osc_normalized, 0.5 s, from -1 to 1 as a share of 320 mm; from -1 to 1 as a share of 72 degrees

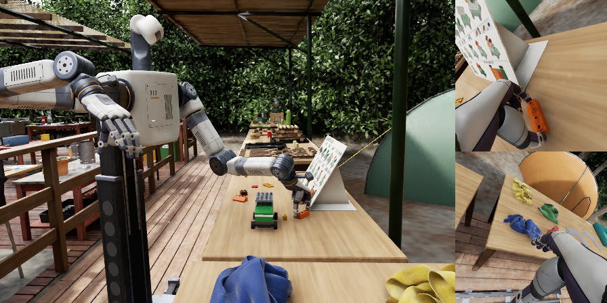R 359 -450 356, 0 0 -100, 100 0 0, 96, tips 15 -12 123, 21 106 124, 4 106 125, -13 107 122, -28 104 102. L 593 241 22, 0 1 -100, -29 -96 0, 39, tips 15 -8 125, 15 -81 126, 6 -44 69, -10 -40 61, -21 -40 55. Base. Camera 967 -1036 468, -47 87 -15, 88 47 -4

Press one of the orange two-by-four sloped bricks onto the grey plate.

[0.000, 0.000, 0.000, 0.000, 0.000, 0.000, -1.00, 0.000, 0.000, 0.000, 0.000, 0.000, 0.000, 0.000, 0.000, 0.000, 0.000, 0.000, 0.000, 0.000, 0.000, 0.000, 0.001, -0.002, 0.105, 0.000, 0.000, 0.000, 0.49, 0.000, 0.000, 0.000, 0.000, 0.000, 0.000, 0.000, 0.000, -0.013, 0.000, -0.003, -0.012, -0.001, -0.005, -0.007, 0.000, 0.000, 0.000]
